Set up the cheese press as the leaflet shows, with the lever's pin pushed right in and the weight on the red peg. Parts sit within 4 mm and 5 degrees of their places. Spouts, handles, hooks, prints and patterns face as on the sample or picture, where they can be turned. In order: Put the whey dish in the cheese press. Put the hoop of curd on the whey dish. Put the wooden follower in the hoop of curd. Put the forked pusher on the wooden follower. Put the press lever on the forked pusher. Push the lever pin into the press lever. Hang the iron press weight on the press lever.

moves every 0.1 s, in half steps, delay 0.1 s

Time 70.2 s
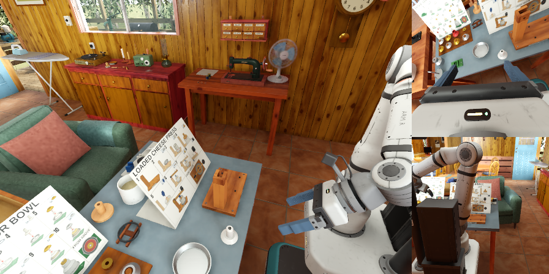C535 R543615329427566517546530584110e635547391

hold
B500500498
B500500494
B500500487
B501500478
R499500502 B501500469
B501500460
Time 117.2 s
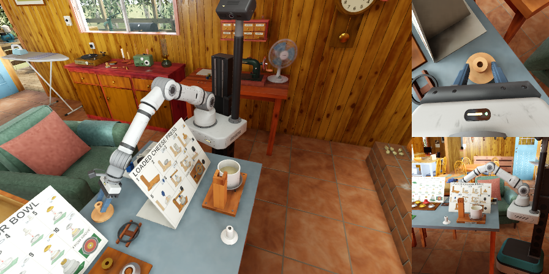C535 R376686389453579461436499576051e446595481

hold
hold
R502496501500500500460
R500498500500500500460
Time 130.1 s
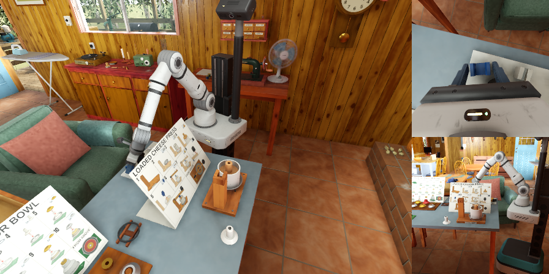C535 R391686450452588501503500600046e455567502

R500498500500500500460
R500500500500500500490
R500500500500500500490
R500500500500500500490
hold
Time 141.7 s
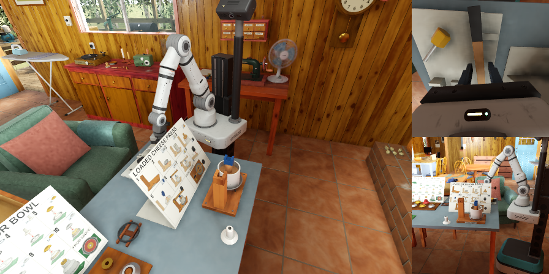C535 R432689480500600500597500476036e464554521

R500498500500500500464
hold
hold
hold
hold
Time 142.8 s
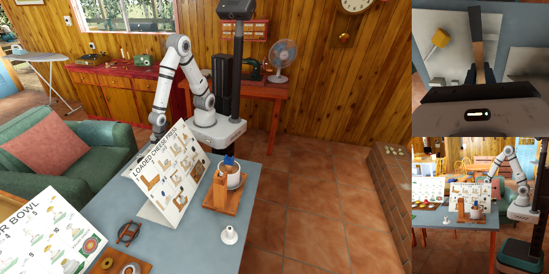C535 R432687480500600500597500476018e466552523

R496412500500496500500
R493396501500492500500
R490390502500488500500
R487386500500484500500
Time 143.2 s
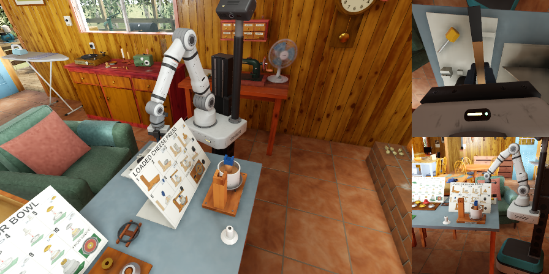C535 R431669480500600500598500480018e474547535

R483386498500480500500
R485386494500476500500
R489386492500474500500
R496386486500470500500
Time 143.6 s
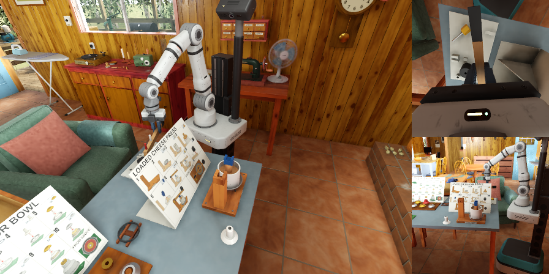C535 R428646480500600500600500495018e481545544

R502390479500466500500
R520398467500462500500
R538408454498458499500
R560428443498454499500
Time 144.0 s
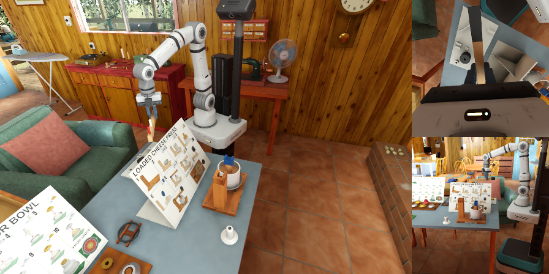C535 R430624475499600500598501520018e485544547

R574450437500452500500
R586474432500448500500
R590490433501444498500
R592502433499440497500
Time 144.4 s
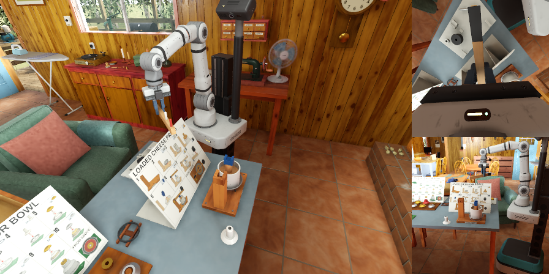C535 R446614462499600500585501553018e486544544

R594510434498438499500
R593516436498434499500
R591520440500434500500
R586524444501432498500
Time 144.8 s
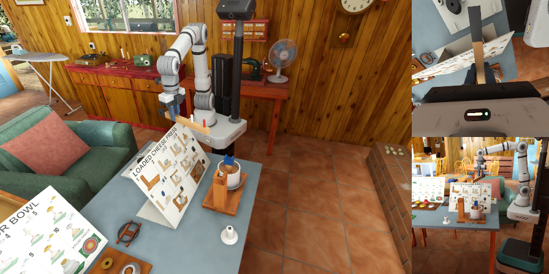C535 R465616449499600500552500585018e487546536

R583524447499432497500
R579524449498432499500
R576524450498434499500
R573524453500434500500
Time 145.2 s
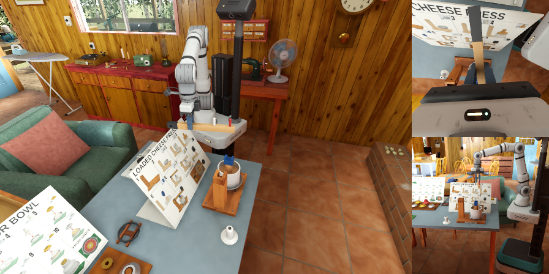C535 R481621438499600500506500600018e489548527

R570524453498434499500
R568524457498432499500
R566524458498432499500
R564526461500434500500
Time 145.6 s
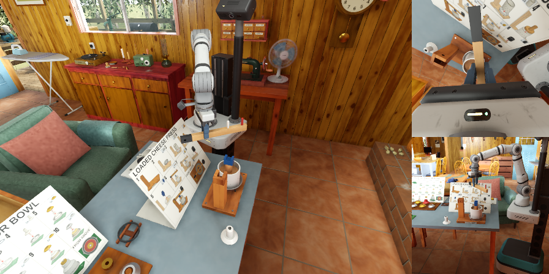C535 R496626428499600500459500591018e493551518

R562528460501434498500
R558528463501432498500
R555530466498434499500
R544530473498442499500
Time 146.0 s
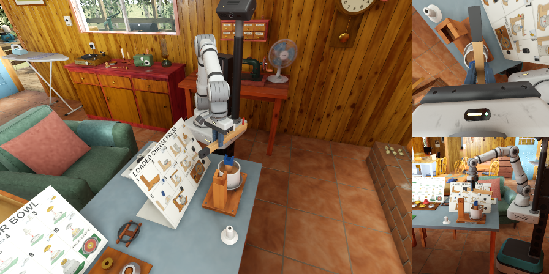C535 R508632420499600500421499562018e498555509

R533530481498454499500
R517526489500470500500
R507520495500484500500
R502510501
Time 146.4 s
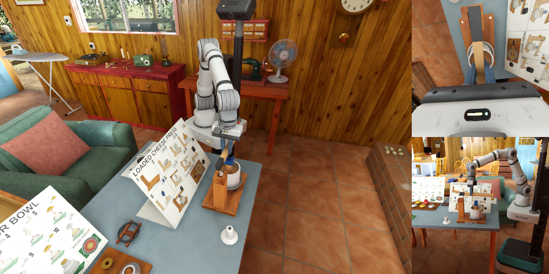C535 R514638416499600499407499536018e500558505

hold
hold
R500498500
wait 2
R500510500
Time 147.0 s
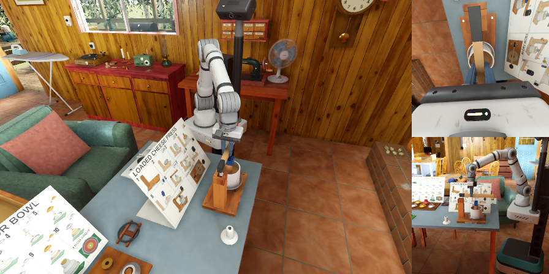C535 R514639417499600499406500535018e500558505

R500520500500498500500
R501526498
R500524500
R500524500
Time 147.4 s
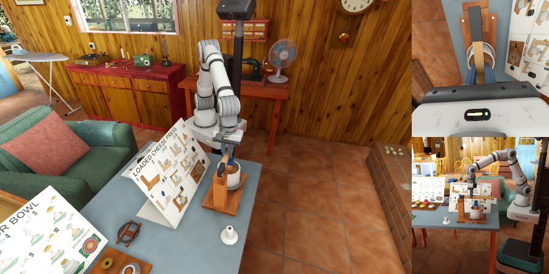C535 R514644416499600499406500534018e500558504

R498524499
R499526497
R500526496
R499522497
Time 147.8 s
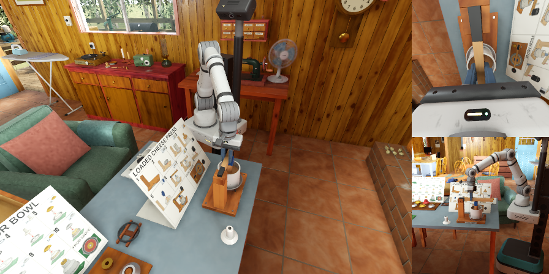C535 R514650416499600499406500535018e500560502

R500518500
hold
hold
hold
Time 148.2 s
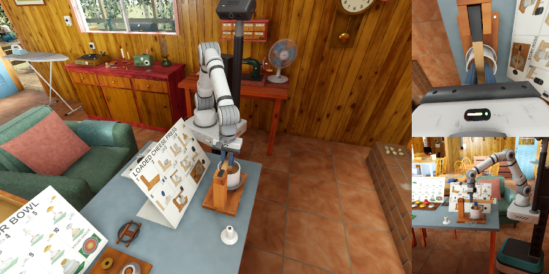C535 R514652416499600499406500535018e501560501

R500502500500500500513
hold
hold
hold
hold
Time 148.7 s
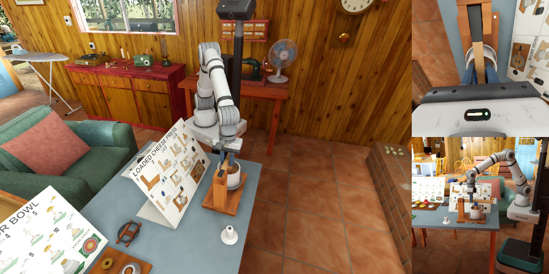C535 R514652416499600499406500535031e501560501

hold
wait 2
R500482500
R500464500
R498446504
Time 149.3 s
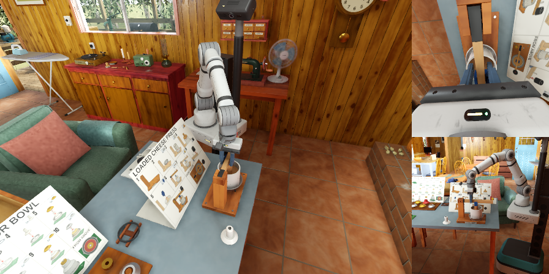C535 R514650415499600499406500535031e500560502

R494442506500504500500
R480444516500510500500
R462452532501514498510
R442450549501520498500
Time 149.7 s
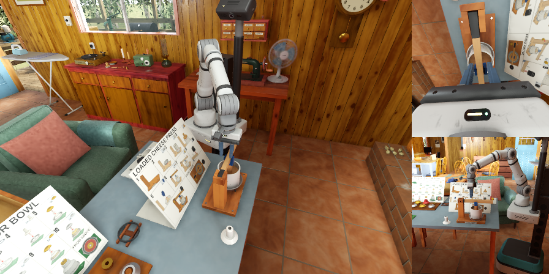C535 R511639418499600499408500539031e498556508

R430446560500524500500
R420446566500526500500
R417450567502526501500
R414456568502524501500
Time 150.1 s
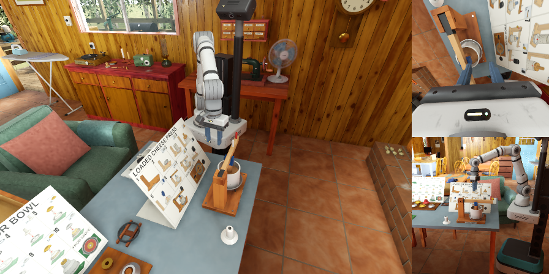C535 R495627432500600499417501556041e492549523

R411462568502522501500
R409468569500522500500
R407474568500522500500
R406482570502520501500
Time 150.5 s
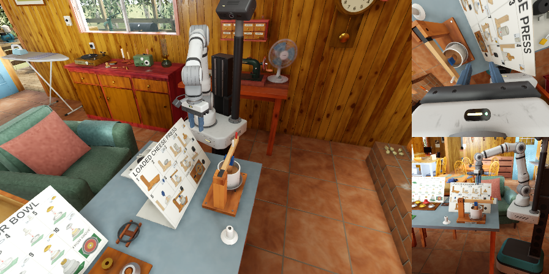C535 R478621444500600499426501567041e488545537

R405488572501520503500
R406500570501518503500
R406510570502518501500
R406522570502516501500
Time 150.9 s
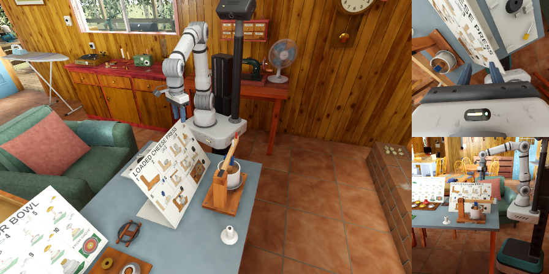C535 R459620459500600499435501576041e488544547

R409532569502516501500
R416544569501514503500
R421556567502514501500
R427568565500512500500
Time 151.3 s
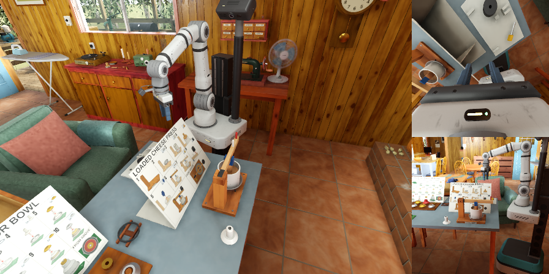C535 R440628475500600500445500584041e487544550

R432576564500512500500
R439584563501510503500
R446588559501510503500
R454594557501508503500
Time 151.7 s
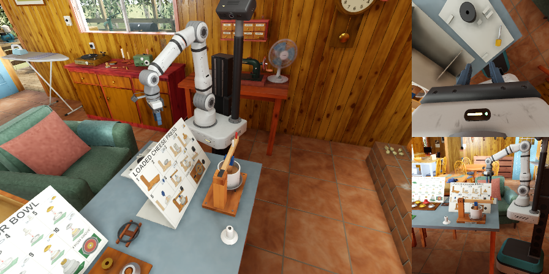C535 R427645488500600499452501588041e484544548

R460598554502508501500
R467604548502506501500
R473604542500506500500
R483594532499504502500
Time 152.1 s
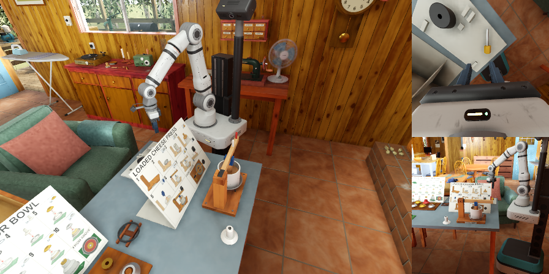C535 R420666498500600500457500590041e474546542

R489580521
R494554511
R497530505500502500500
R501512503
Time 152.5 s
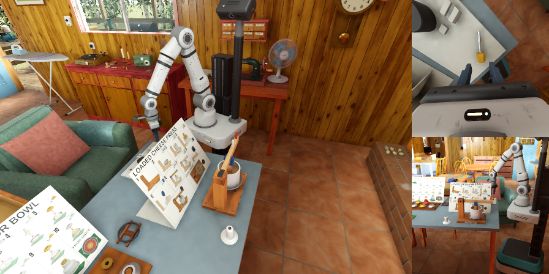C535 R418678501500600499457500590041e466548537

hold
R500502500
hold
hold
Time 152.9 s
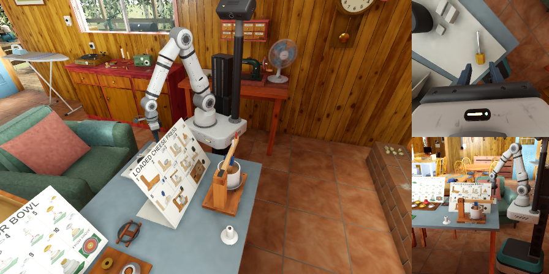C535 R418679501500600499458500591041e466549537

hold
R500514500502500501500
R500530500
R500548500
R499556502
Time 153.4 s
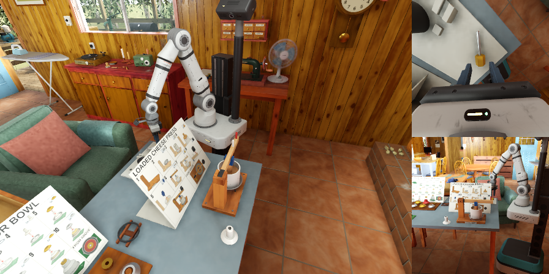C535 R418684501499600500458499591041e462550533

R499550502
R500536500
R500516500
hold
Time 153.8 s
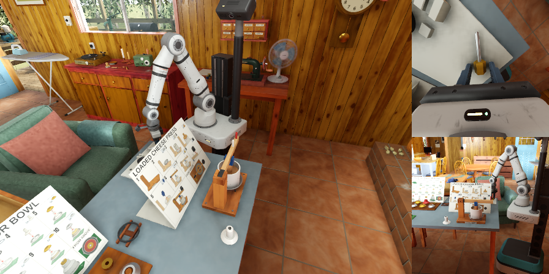C535 R418692501499600500458500591041e456554529

R500500500
R500500500500500500460
hold
hold
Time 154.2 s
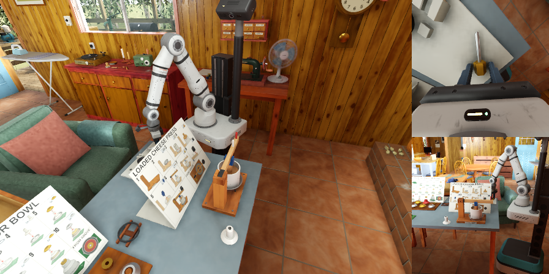C535 R418692501499600500458500591029e456554529

hold
hold
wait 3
R500484500
R500464500
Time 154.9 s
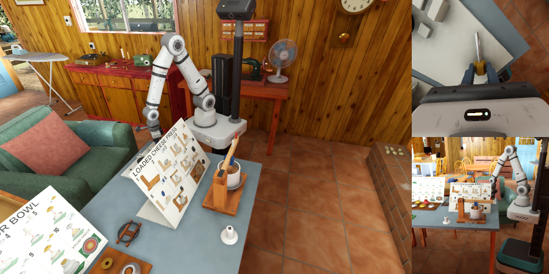C535 R418691501499600500458500591027e457553530

R504434497499504502500
R506414494500506500500
R510398485500508500500
R516394479500510500500
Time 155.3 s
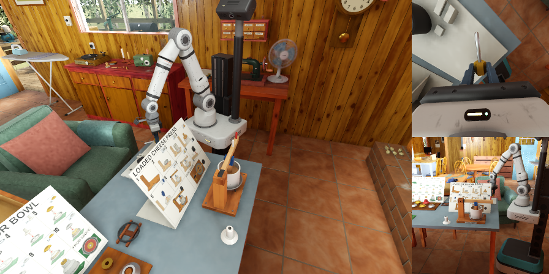C535 R419675500499600500462500592027e469548538

R525394470500512500500
R531396462501512498500
R537400456501512498500
R542406452501512498500
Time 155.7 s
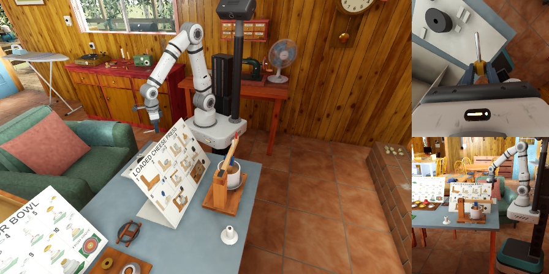C535 R425654493499600500470499595027e481544547

R548410448498512499500
R552416444498512499500
R557422440498512499500
R562428435501512498500
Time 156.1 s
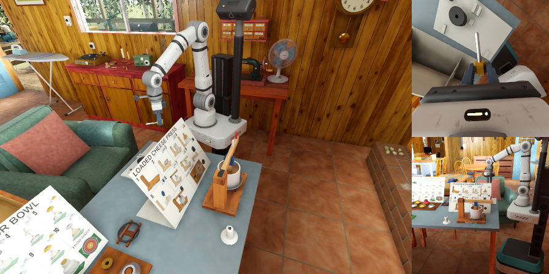C535 R436636482499600500478500598027e487544551

R565434433501512498500
R569440430501512498500
R573448430498512499500
R575454427498512499500
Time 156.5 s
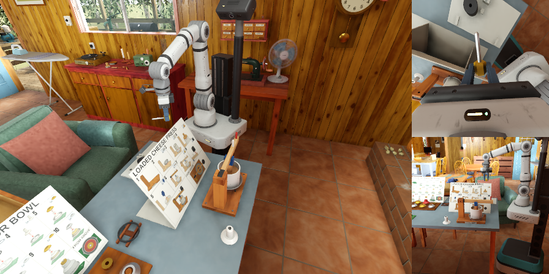C535 R450623468499600500487499599027e488544549

R578462426498512499500
R580470422501512498500
R583478424501512498500
R584484423498512499500
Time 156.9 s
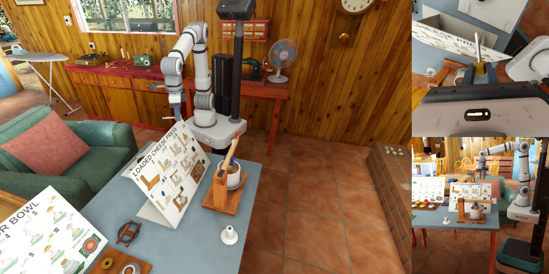C535 R469616450499600501496499600027e488545541

R584490423498512499500
R584496423498512499500
R584506423500512500500
R584512423500512500500
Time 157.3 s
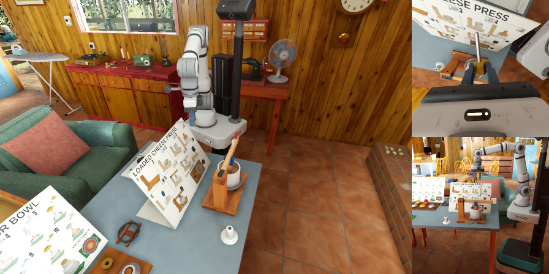C535 R486616434499600500505500600027e490547528

R584518423499512497500
R583522424499512497500
R582530426498512499500
R581534425498512499500
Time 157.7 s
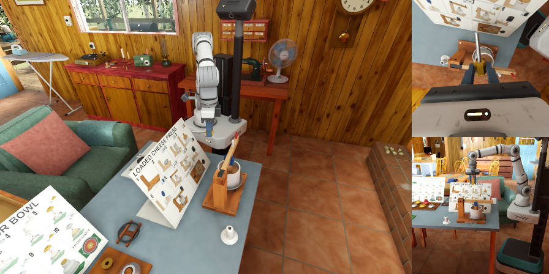C535 R501620420500600500513500599027e495554512

R578540426498512499500
R575544427500512500500
R574550429500512500500
R573556430498512499500
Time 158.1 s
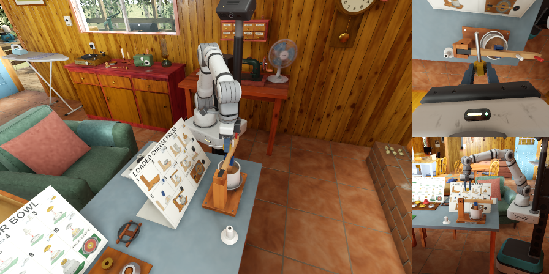C535 R517628405499600500521500598027e502564496

R568562432498512499500
R563564434498512499500
R557568435500512500500
R547568441498512499500
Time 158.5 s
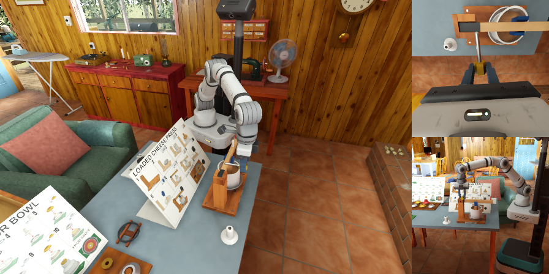C535 R532643390500600500531500595027e509579481

R526560455498510499500
R506546472498506499500
R490526488
R485512499500502500500
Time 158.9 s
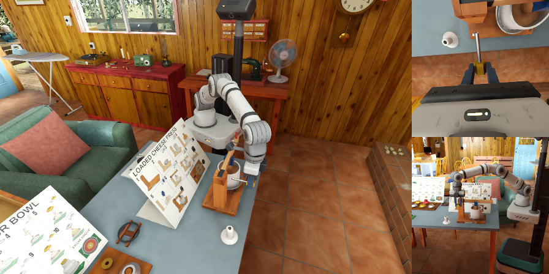C535 R533652384500600499534501594027e512588475

R488502505
R494500503
hold
hold
R488496505
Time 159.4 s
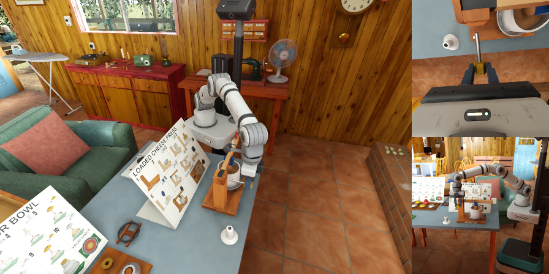C535 R532652385500600500535500594027e511588475

R479494509500502500500
R475494509
R477498508
R475500509
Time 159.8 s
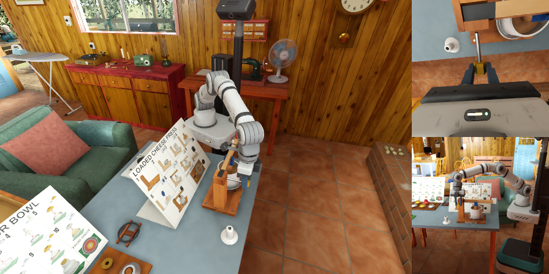C535 R528651386500600500536500593027e508584477

R468498513499500502500
R466498513
R464498512
R464498512
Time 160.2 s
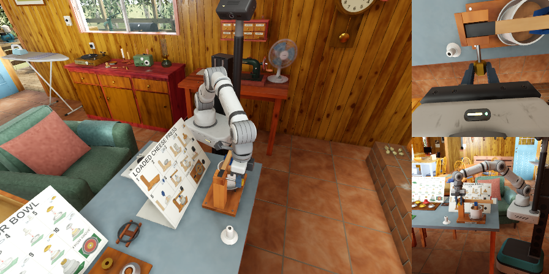C535 R522652389500600499536501593027e505580480

R464498512
R468498513
R474498511
R477498508
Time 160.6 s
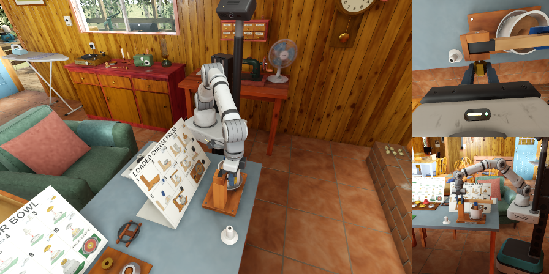C535 R516652391500600499536501593027e503577482

R478498507
R484498505
hold
hold
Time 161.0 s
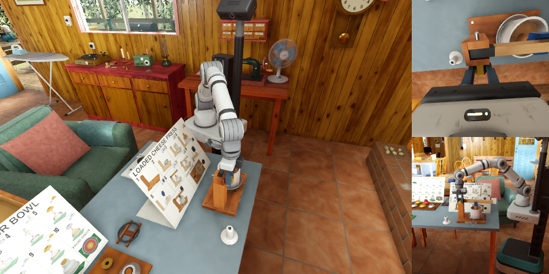C535 R515652392501600499536501593027e502576483

R492498502
R498498499501500503514
R500498500
hold
